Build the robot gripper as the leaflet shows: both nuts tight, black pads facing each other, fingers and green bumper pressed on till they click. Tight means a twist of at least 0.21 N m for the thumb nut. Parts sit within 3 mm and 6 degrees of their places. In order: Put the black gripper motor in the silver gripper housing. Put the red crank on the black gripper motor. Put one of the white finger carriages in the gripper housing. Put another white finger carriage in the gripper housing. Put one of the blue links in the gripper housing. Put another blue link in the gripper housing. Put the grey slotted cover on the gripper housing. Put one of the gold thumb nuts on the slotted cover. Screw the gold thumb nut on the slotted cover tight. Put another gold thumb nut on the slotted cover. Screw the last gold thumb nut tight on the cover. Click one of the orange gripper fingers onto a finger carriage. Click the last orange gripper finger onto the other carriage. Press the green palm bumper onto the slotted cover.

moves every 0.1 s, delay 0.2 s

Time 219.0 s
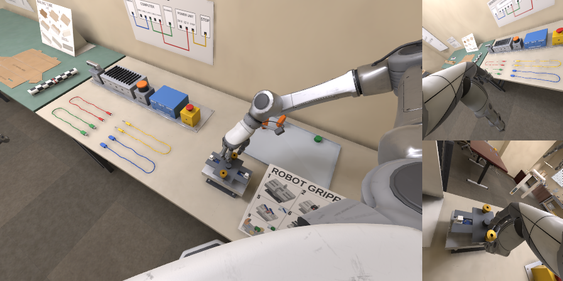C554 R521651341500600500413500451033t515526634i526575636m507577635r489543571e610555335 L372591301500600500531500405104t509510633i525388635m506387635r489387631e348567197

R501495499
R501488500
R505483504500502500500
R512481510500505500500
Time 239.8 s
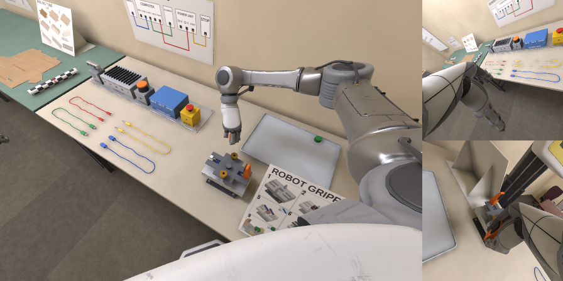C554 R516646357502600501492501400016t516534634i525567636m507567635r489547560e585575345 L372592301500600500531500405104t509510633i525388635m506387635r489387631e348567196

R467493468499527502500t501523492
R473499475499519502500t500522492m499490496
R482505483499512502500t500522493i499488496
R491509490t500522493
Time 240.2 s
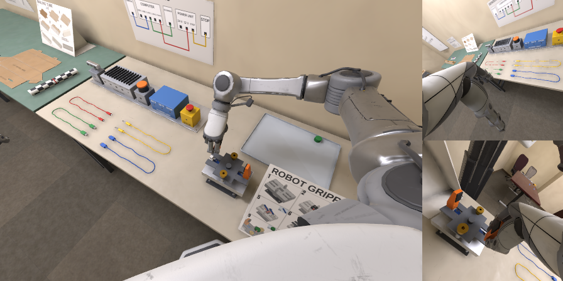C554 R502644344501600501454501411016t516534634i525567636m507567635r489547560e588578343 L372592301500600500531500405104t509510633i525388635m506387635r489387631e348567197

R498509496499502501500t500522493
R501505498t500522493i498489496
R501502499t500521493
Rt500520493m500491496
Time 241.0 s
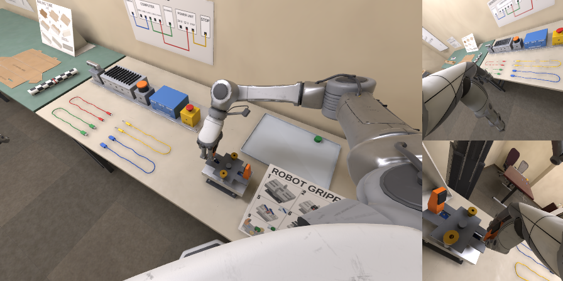C554 R499647341500600499449500414017t516534634i526566635m507567635r489547560e588581342 L372592301500600500531500405104t509510633i525388635m506387635r489387631e348567197

R502501498500499499500t500523492
R501503498499498499500t502533486i497483494m499485493
R501504498t503539482i497480492m499482491
R501505499t503540480i497478491m499481490
R501505499t503540481m499480490
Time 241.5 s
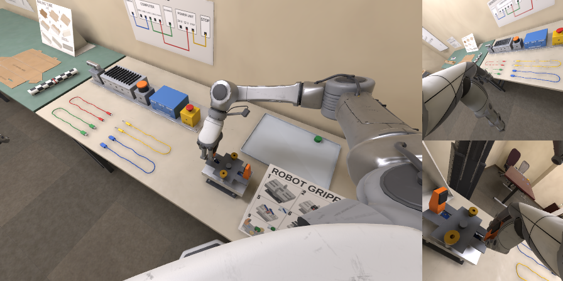C554 R499648341501600499451499413016t516534634i525566636m506566635r489547560e587581342 L372592301500600500531500405104t509510633i525388635m506387635r489387631e348567197

R501505499t503539481
R500506499t502534485i495487495m500481491
R500508499t502537483i495487495m501479490
R500509499t502536483i495488495m501480490
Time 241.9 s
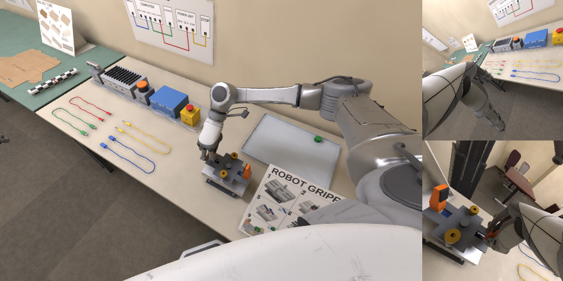C554 R499650341501600499451499413011t516536633i528560634m505567635r489547560e586582342 L372592301500600500531500405104t509510633i525388635m506387635r489387631e348567197

R500510499t502535484
R500508499t501533485i496488495m498483492
R500509499t501531486i496489495
R500510499t501531487
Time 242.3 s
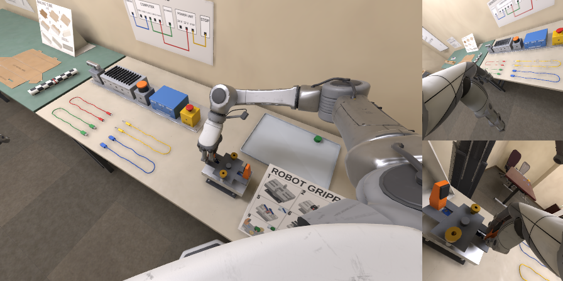C554 R499652341501600498451499413012t516536634i527561634m507567635r489547560e586583342 L372592301500600500531500405104t509510633i525388635m506387635r489387631e348567197

Rt504532486i496489495
R500500500500500500500t504535484i496487494m499482492
Rt504537483i496486494m499481492
Rt504536483m499480491
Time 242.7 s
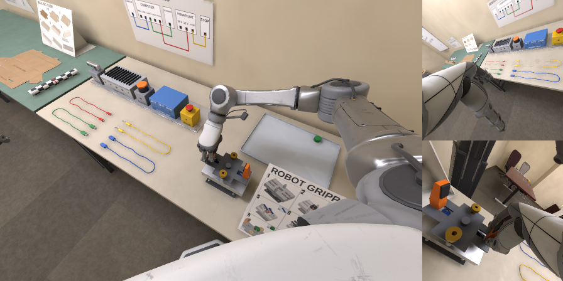C554 R499652342501600499451499413012t516536633i527561634m507567635r489547560e586583342 L372592301500600500531500405104t509510633i525388635m506387635r489387631e348567198

Rt504536483
Rt504536483
Rt504536483
Rt504535483
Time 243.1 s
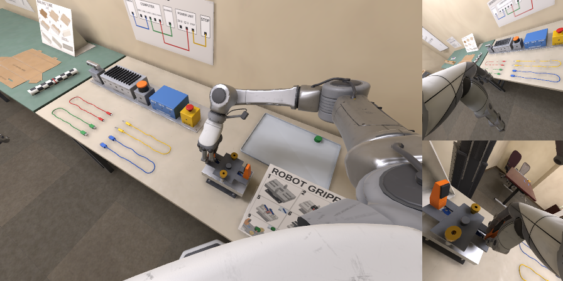C554 R499652341501600498452499412012t516536633i527561634m508567635r489547560e586583342 L372592301500600500531500405104t509510633i525388635m506387635r489387631e348567197

R500502498500501499500t504535484m498480491
R500503498t504534485i495486495m498481491
Rt504534485i495487495
Rt504533485
Rt504533486
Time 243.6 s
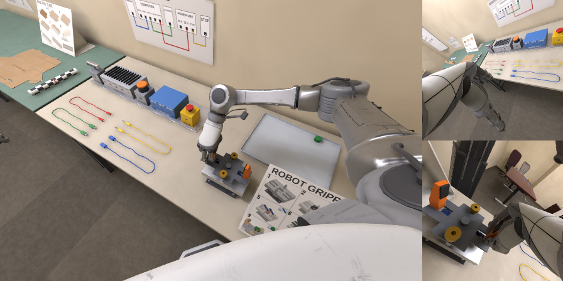C554 R499652341502600498451499413012t516536633i527561634m506567635r489547560e586583342 L372592301500600500531500405104t509510633i525388635m506387635r489387631e348567197

Rt504532486m500482492
Rt504532486
R500504499t504532486i497488495
R500505499t504532486
Rt503532487
Rt503531487
Rt503531487m499483492
Rt503531487
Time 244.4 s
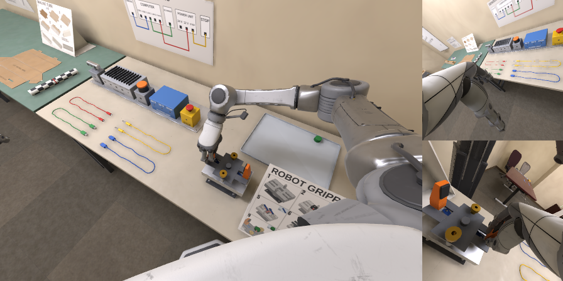C554 R499652342502600498451499413012t516536634i526561634m508567635r489547560e585583342 L372592301500600500531500405104t509510633i525388635m506387635r489387631e348567197

Rt504532486
R500505499t504533486m499482492
R500506499t504533486i496488495
R500507499t504533486
Rt504533486m498482492
Rt504533485
Rt504533485
Rt504534484i497487494
R500504499t504535484i497486494m500481492
R500500499t504536483m500481491
R500496498t504536483i496486494
